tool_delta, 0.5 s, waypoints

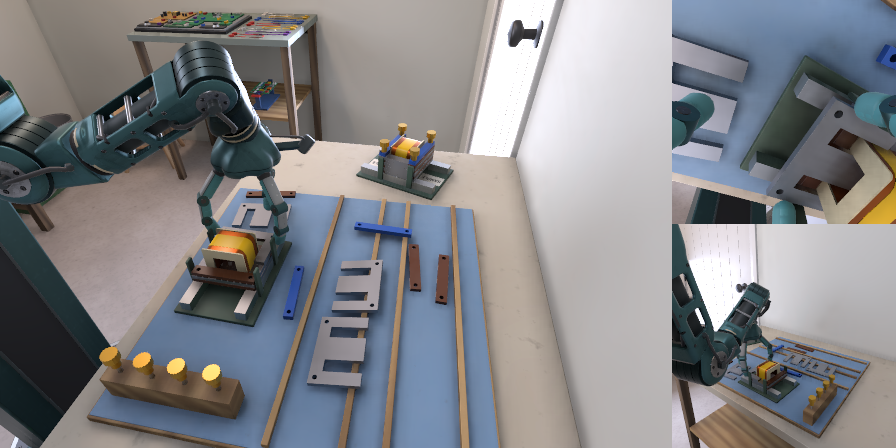R -143 395 487, -3 99 -14, -24 -14 -96, 105, tips 0 -60 153, 52 30 153, -53 31 152. Base. Camera 455, -2 64 77, 100 3 0

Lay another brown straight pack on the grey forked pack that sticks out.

R500495471500500500503t500498500i501501500m499500500 B500500500
